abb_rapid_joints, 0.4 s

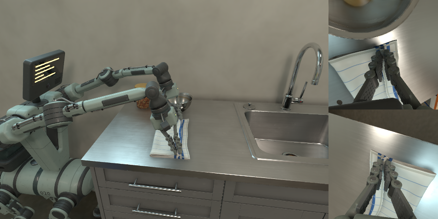R joints 116 11 -119 27 -63 83 -80, 804 -212 942, 34 0 -94, -94 -5 -34, 4. L joints 116 -4 -119 24 119 -84 117, 785 47 942, 34 0 -94, 94 4 34, 4. Torso joints 188. Camera 862 -822 1406, -15 89 -44, 99 16 -2
T_ROB_R: MoveAbsJ [115.7,11.4,-118.8,27.1,-62.8,82.7,-80.4], vmax, fine, tool0;
T_ROB_R: g_MoveTo 4.0;
T_ROB_L: MoveAbsJ [115.7,-3.8,-118.9,24.2,119.3,-83.7,117.3], vmax, fine, tool0;
T_ROB_L: g_MoveTo 4.3;
Set_torso [188.4];

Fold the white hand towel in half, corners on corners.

T_ROB_R: MoveAbsJ [115.7,11.3,-118.7,26.7,-63.3,80.8,-80.4], vmax, fine, tool0;
T_ROB_R: g_MoveTo 38.9;
T_ROB_L: MoveAbsJ [115.9,-3.9,-118.9,23.9,118.3,-81.9,117.3], vmax, fine, tool0;
T_ROB_L: g_MoveTo 38.5;
